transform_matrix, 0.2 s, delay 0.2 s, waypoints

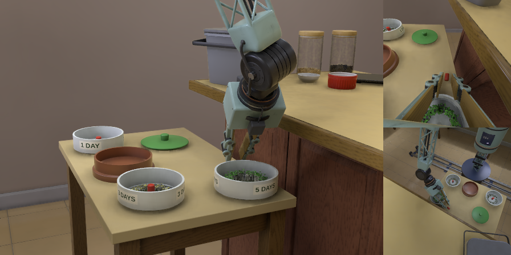R 925 -32 56, 16 62 -77, 97 -25 0, 28. Camera 347 -1030 437, 40 88 -27, 91 -41 1
matrix: 0.194 0.968 0.161 0.925 0.741 -0.252 0.622 -0.032 0.643 -0.001 -0.766 0.056; gripper: 0.028

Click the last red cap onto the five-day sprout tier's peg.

matrix: 0.201 0.964 0.174 0.928 0.741 -0.266 0.617 -0.021 0.641 0.005 -0.768 0.030
